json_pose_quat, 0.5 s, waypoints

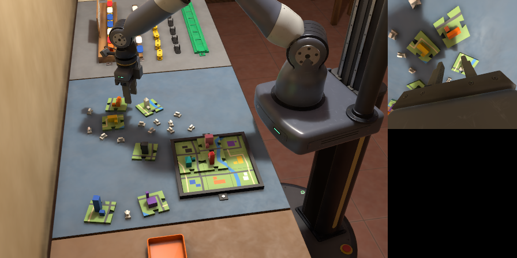R 524 -263 919, 0 1 -100, -57 -82 0, 44. Base. Camera 753 916 1768, -27 -71 -64, -93 36 -1
{"arm": {"position": [0.524, -0.263, 0.919], "rotation": [0.003, -0.954, 0.299, 0.003], "gripper": 0.044}, "base": [0.000, 0.000, 0.000]}

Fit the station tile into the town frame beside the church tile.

{"arm": {"position": [0.557, -0.310, 0.901], "rotation": [0.004, -0.982, 0.190, -0.001]}}
